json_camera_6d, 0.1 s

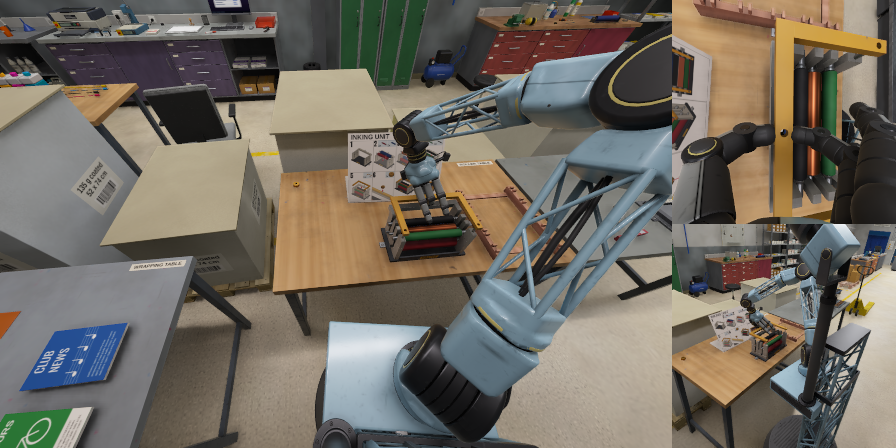R 338 -94 839, 41 69 60, 6 63 -77, 15, tips 0 -21 157, 30 94 176, 0 18 160, -30 105 172. Base. Head 3 52. Camera 769, 0 -62 -79
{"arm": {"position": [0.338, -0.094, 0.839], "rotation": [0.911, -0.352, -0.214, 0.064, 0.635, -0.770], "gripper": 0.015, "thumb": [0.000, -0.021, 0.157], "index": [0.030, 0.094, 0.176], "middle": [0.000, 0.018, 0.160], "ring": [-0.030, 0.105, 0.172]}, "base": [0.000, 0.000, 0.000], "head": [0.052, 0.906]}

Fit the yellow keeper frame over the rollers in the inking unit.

{"arm": {"position": [0.338, -0.093, 0.839], "rotation": [0.915, -0.345, -0.209, 0.065, 0.638, -0.768], "gripper": 0.000, "thumb": [0.000, -0.007, 0.150], "index": [0.030, 0.094, 0.176], "middle": [0.000, -0.012, 0.136], "ring": [-0.030, 0.107, 0.171]}, "base": [0.000, 0.000, 0.000], "head": [0.052, 0.907]}
